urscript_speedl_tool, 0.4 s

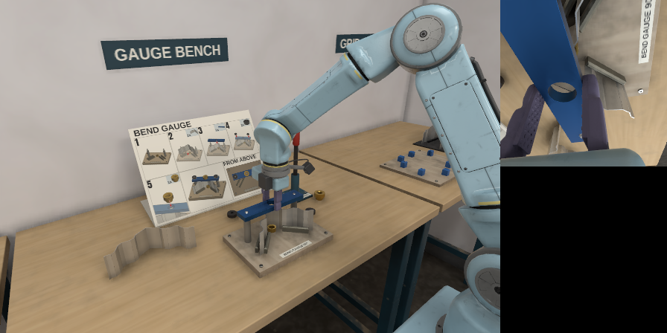R 53 385 661, 1 100 0, 56 0 -83, 37. Camera 492, -1 39 92, 100 3 0

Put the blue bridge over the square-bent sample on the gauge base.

speedl(in_tool([0.000, 0.000, 0.022, 0.00, 0.00, 0.00]), a=5)
rq_move(255)
